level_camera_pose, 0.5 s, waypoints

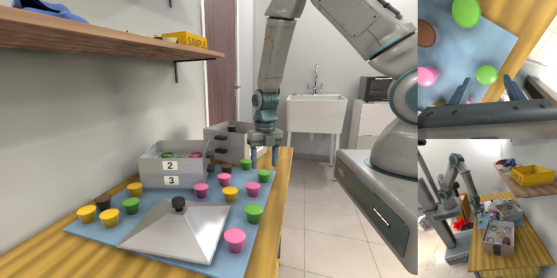R 181 307 752, 0 100 -1, 99 0 17, 63. Camera 382, -1 27 96, 100 4 0
R545577438500600499599500517063

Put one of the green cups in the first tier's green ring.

R545586438
